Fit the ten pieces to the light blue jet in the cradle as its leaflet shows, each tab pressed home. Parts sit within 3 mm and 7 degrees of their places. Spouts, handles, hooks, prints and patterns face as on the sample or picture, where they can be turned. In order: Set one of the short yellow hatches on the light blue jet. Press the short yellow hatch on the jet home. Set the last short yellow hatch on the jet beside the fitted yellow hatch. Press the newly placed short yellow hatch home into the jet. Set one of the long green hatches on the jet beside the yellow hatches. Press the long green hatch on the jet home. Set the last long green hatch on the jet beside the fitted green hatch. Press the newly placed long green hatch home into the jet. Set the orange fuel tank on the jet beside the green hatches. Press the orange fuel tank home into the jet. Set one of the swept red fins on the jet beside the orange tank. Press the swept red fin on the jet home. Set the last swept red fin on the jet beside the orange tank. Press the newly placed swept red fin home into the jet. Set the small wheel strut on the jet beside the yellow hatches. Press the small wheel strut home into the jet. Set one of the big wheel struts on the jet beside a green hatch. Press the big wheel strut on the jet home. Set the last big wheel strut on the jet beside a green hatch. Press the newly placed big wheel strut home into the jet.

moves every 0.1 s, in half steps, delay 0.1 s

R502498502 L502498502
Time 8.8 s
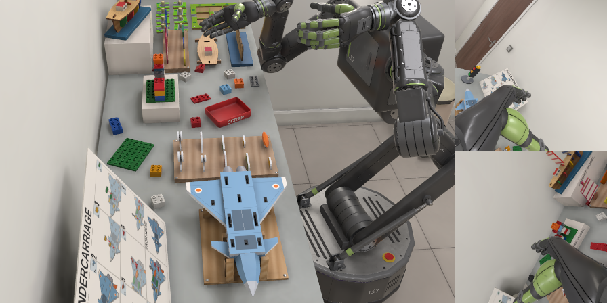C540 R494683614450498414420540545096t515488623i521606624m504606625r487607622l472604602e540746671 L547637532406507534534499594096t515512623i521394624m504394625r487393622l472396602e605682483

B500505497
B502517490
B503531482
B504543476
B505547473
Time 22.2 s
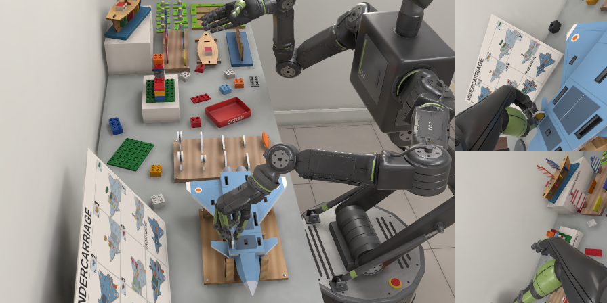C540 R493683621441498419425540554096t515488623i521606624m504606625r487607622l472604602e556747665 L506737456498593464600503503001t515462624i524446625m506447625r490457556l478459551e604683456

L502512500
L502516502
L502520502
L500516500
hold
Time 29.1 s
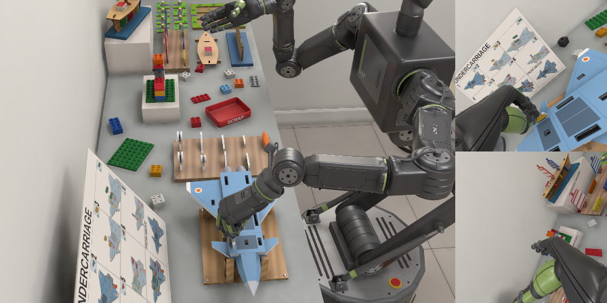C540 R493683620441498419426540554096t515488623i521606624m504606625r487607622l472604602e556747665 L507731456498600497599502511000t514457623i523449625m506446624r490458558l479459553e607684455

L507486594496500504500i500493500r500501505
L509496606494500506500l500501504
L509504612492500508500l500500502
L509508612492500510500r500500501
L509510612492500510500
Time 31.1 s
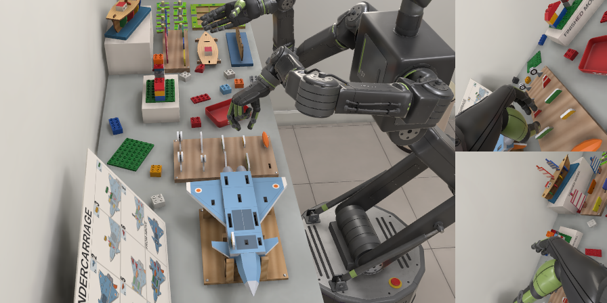C540 R493683621441498419426540554096t515488623i521606624m504606625r487607622l472604602e556747665 L514743568501594467599502511020t515471624i524436625m506435625r490460566l479461560e552679516

L504564522
L502554506
L502538500
L502524500
L502510500
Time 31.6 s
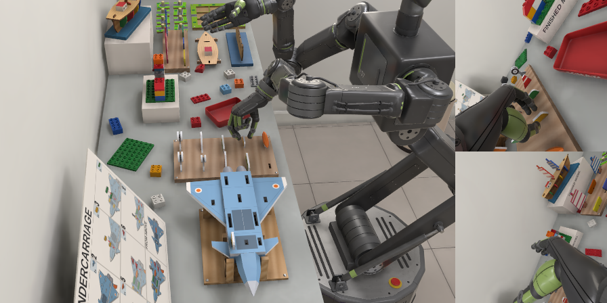C540 R493683621441498419425540553096t515488623i521606624m504606625r487607622l472604602e556747665 L514757573503594466599501511020t515471624i524436625m506435625r490460566l479461560e550686521

hold
hold
L502498498
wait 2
L502498496
hold
L502500496
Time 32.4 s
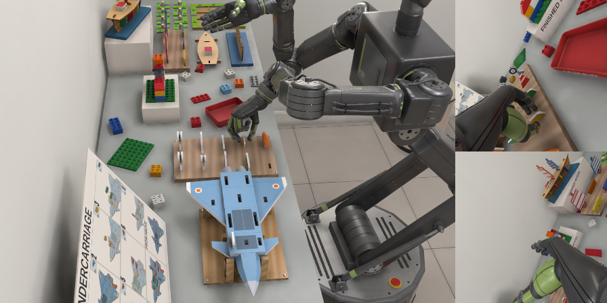C540 R493683621441498419425540553096t515488623i521606624m504606625r487607622l472604602e556747665 L514758573503594466599501511020t515471624i524436625m506435625r490460566l479461560e550687521

hold
L502498498
hold
L502498500t500495500i500504500m500505500
L506498502
L506500504i500504500m500505500
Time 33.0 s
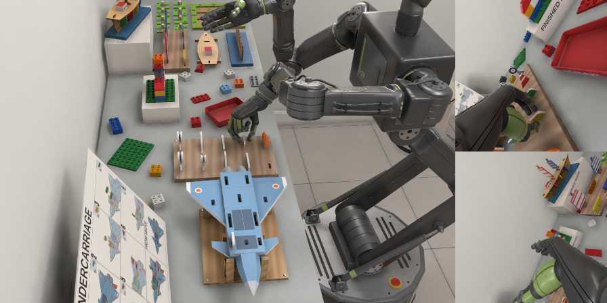C540 R493683621441498419425540553096t515488623i521606624m504606625r487607622l472604602e556747665 L514759573503594466599501511015t515468624i524438625m506438625r490460566l479461560e550687521

Lt500496500i500505500m500505500
Lt500496500m500505500
Lt500496500i500505500m500505500
Lt500496500i500505500m500505500
Lt500501500i500505500m500501500
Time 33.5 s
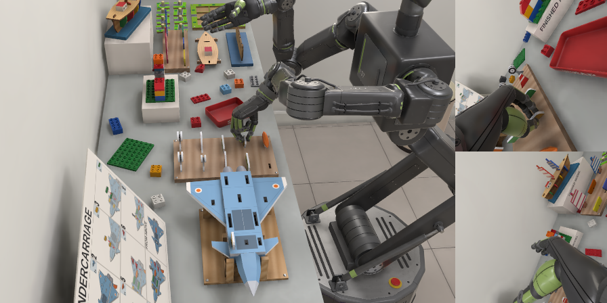C540 R493683621441498419425540553096t515488623i521606624m504606625r487607622l472604602e556747665 L515759573503594466599501511004t515463625i524444626m506445626r490460566l479461560e550687521

L502492498t500496499i499501499m500501499r500500499l500500499
L502480498t501491497i498502498m500503498r500500497l500500498
L502460496t501486495i498503498m500505497l501500497
L502440492t501488496i499505498r500500497
L504420480500500502500i499506498r500500497l501499497
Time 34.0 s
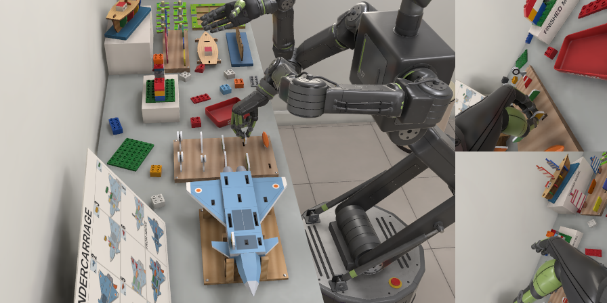C540 R493683621441498419425540553096t515488623i521606624m504606625r487607622l472604602e556747665 L515753573502594466599501511001t515461624i523445625m506446625r490460564l479461557e550685521

L504410462500500506500t501490497r500500497
L506416440500500508500r500500497l500500498
L508432418498500510500r500500497l500500498
L509454400498500510500
L509476392498500512500r500499497l500499498
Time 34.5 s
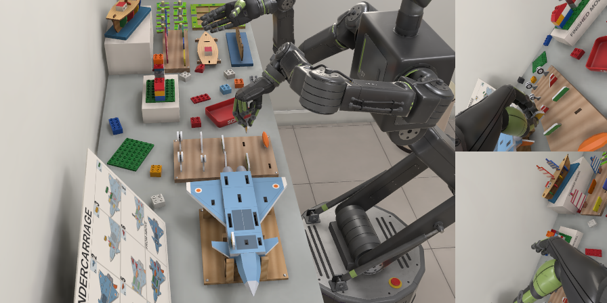C540 R493683621441498419425540553096t515488623i521606624m504606625r487607622l472604602e556747665 L516732555495594466599509511001t515461624i524445625m506446625r490460559l479460554e558670502

L511488388498500512500
L511492388500500510500
L509492388500500508500r500499499l500499499
L509492388
L509492388
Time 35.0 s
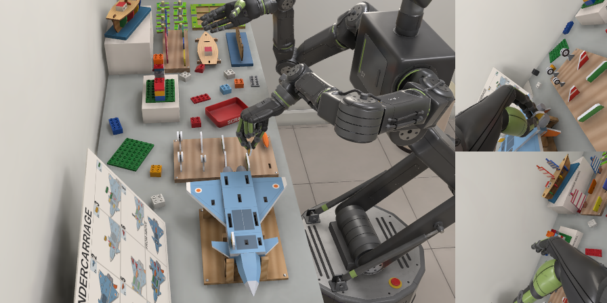C540 R493683621441498419425540553096t515488623i521606624m504606625r487607622l472604602e556747665 L518730528487593465598518511001t515461624i524445625m506446625r490459557l478459552e571670480

L509492388r499499499l500500499
L509492388500500496500
L509492388500500492500
L507492388502500492500
L507492390502500490500
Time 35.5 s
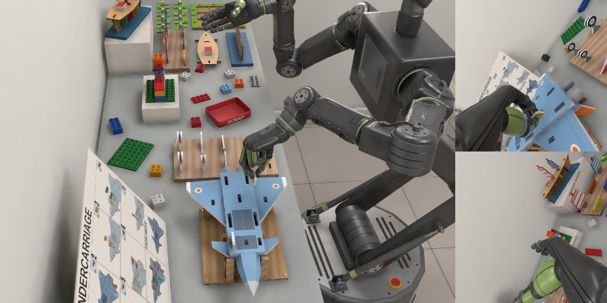C540 R493683621441498419425540553096t515488623i521606624m504606625r487607622l472604602e556747665 L520729495491594466599513510001t515461624i524445625m506446625r490458556l478458551e600676459

L507492390502500490500
L507492390500500490500
L507494394500500492500
L507498406500500494500
L506506422500500496500
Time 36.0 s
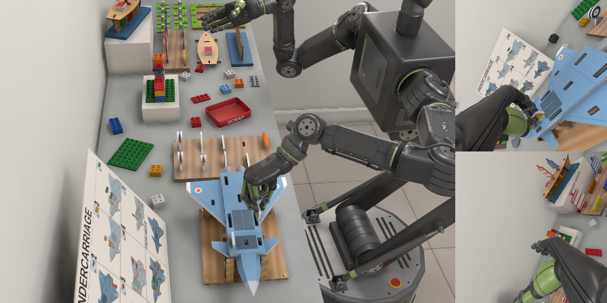C540 R493683621441498419425540554096t515488623i521606624m504606625r487607622l472604602e556747665 L521728469498595468599506511001t515461624i524445625m506446625r489458556l478458551e613681454

L506516440
L504522462
L502522486
L502514500
L502506502
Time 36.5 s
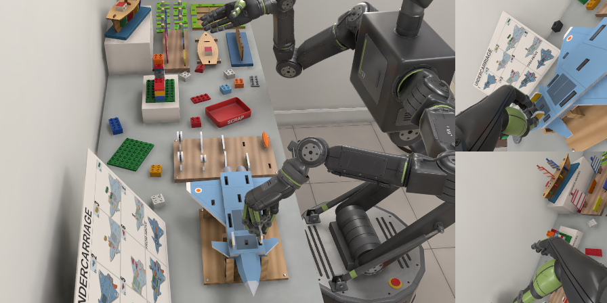C540 R493683621441498419425540554096t515488623i521606624m504606625r487607622l472604602e556747665 L522733457499595468599504510001t515461624i524445625m506446625r489458556l478458551e619685453

hold
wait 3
L502496504
L502496506
L502496506
hold
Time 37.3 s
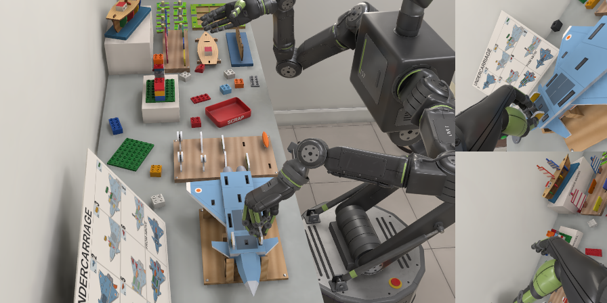C540 R493683621441498419425540554096t515488623i521606624m504606625r487607622l472604602e556747665 L522734458499595468599504511001t515461624i524445625m506446625r489458556l478458551e619685453

hold
L502502504500506498500
L502508504500508498500
L504508502500506500500
L504506502
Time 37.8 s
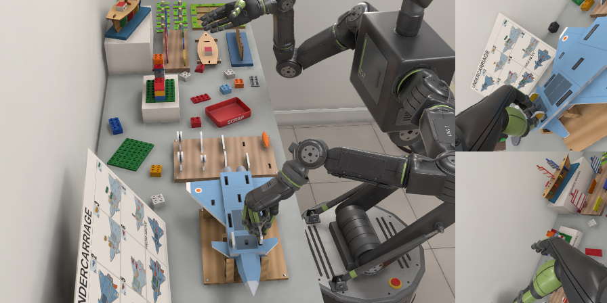C540 R493683621441498419425540554096t515488623i521606624m504606625r487607622l472604602e556747665 L522735458499595468600503507001t515461624i524445625m506446625r489458556l478458551e619685453

L502506502
L500508502
hold
hold
hold
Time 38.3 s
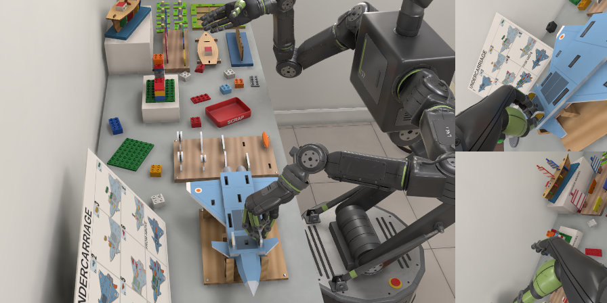C540 R493683621441498419425540554096t515488623i521606624m504606625r487607622l472604602e556747665 L522737458498595468600504506001t515461624i524445625m506446625r489458556l478458551e619686453

L502504502
L502510502
L502514502
L504518502
L502512502
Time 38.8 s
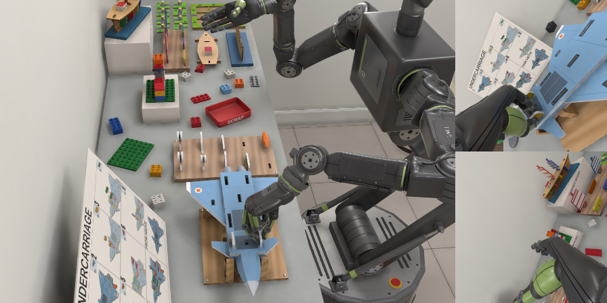C540 R493683621441498419425540554096t515488623i521606624m504606625r487607622l472604602e556747665 L522739458498595468600504506001t515461624i523446625m506446625r489458556l478458551e619686452

Lt500489496i500504498r500499500e496494502
L502500502
L502494500
L502494500
hold
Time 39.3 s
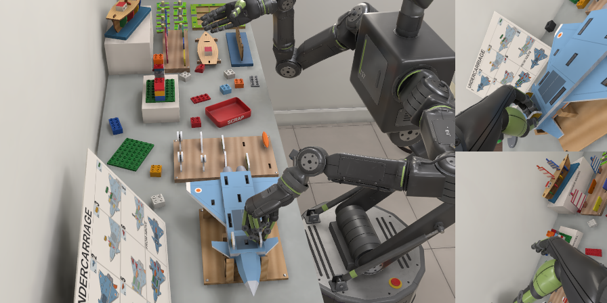C540 R493683621441498419425540554096t515488623i521606624m504606625r487607622l472604602e556747665 L522739458498595468600504506001t515461624i524445625m506446625r490457556l478458551e619686453

hold
hold
hold
hold
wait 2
Lt501495498i499502499m500503499
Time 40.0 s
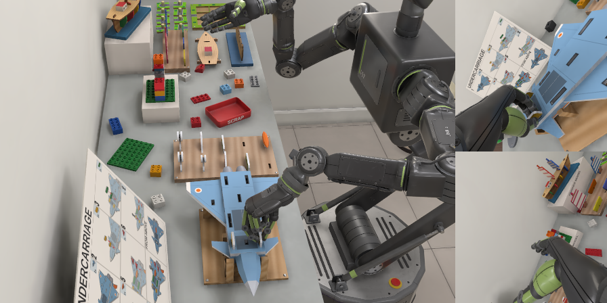C540 R493683621441498419425540554096t515488623i521606624m504606625r487607622l472604602e556747665 L522739458498595468600504506001t515461624i524445625m506446625r490457556l478458551e619685453

L502498502t500501500i500501500m500501500
Lt500502500i500498500m500498500
L502496500502500500500t500504500i500496500m500495500
L502488500506500500500t500505500i500493500m500492500r500501502l500501501
L502480500514498500500i500495500m500494500r501503504l501502505
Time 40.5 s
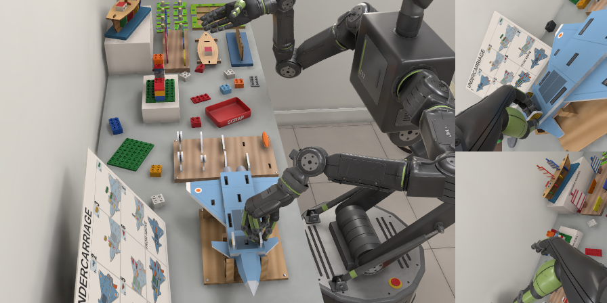C540 R493683621441498419425540554096t515488623i521606624m504606625r487607622l472604602e556747665 L522738458498595470600504506010t515466624i524441625m507441625r490457556l478459551e619685453

L504470498524496500500r500501505l501501504
L504466496532494500500r500501503l501502504
L502476498522496500500r500500502l501501504
L502490500r500500502l500500504
Lr500500502
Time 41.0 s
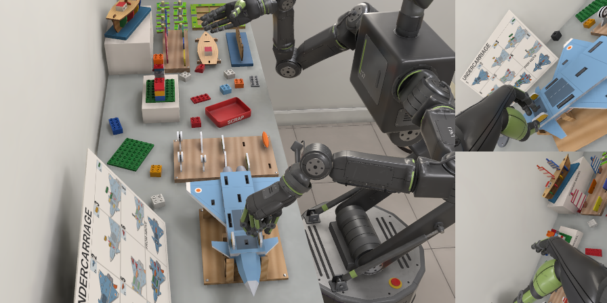C540 R493683621441498419425540554096t515488623i521606624m504606625r487607622l472604602e556747665 L522733458499599488600502510015t515468624i524438625m506438625r490459561l479461557e621685452

Lr500500502l500500502
Lr500500502
Lr500500502
Lr500500502
L502498502
Lr500501501
hold
L502498502
hold
L504498500506498500500t500496500i499503500m500505500
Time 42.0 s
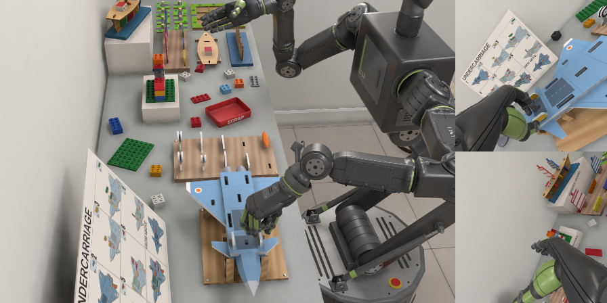C540 R493683621441498419425540554096t515488623i521606624m504606625r487607622l472604602e556747665 L522733458499599488600502510015t515468624i524438625m506438625r490460566l478461560e621685452

L510498498516496498500
L510496498516496498500t500496500i500503500m500505500
L506498500508498500500t500496500i500503500m500505500
Lt500496500i500503500m500505500
Lt500496500i500504500m500505500
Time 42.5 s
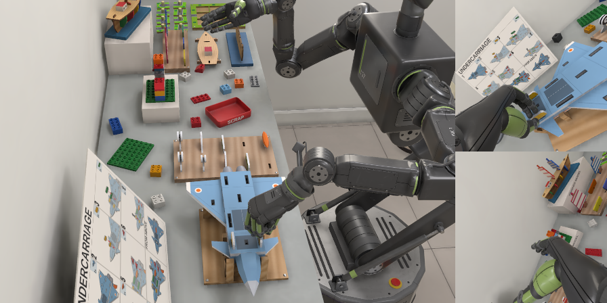C540 R493683621441498419425540554096t515488623i521606624m504606625r487607622l472604602e556747665 L524734458500600497599501512004t515463624i524443625m507445625r490460566l478461560e622686452

Lt500496500i500504500m500504500
Lt500496500i500504500
Li500504500
Lt500496499i500501500m500503499
Lt500492497i499502499m499505498r500499498l501499498
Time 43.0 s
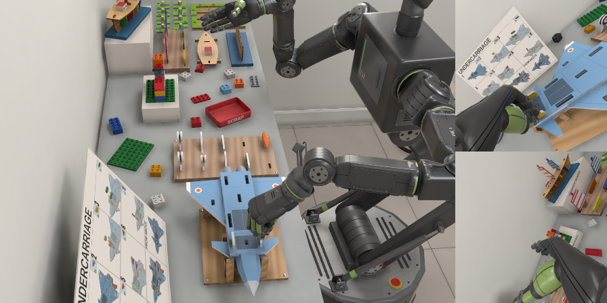C540 R493683621441498419425540554096t515488623i521606624m504606625r487607622l472604602e556747665 L524734458500600497599500512000t515458625i524448625m507449626r490460566l478461560e622686452

Li499502499m499504498r500500497
Lt500496499i499501500m500502499r500500497l501500497
Lm500502499r500500497l500500498
Ll500500498
Lr500499498l500499498
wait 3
L502502502
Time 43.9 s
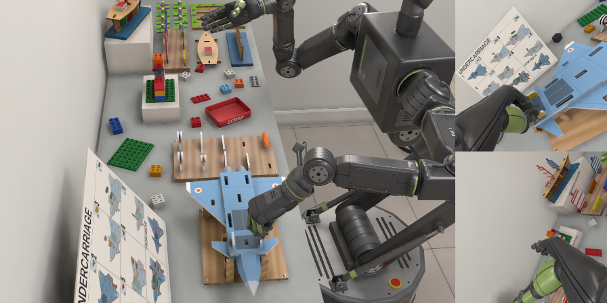C540 R493683621441498419425540554096t515488623i521606624m504606625r487607622l472604602e556747665 L524734458500600497599500512000t515458624i523447626m506449626r490459561l479460555e622686452

L502512502
L502522502
L504530502
L506536500
L506538502i501499500
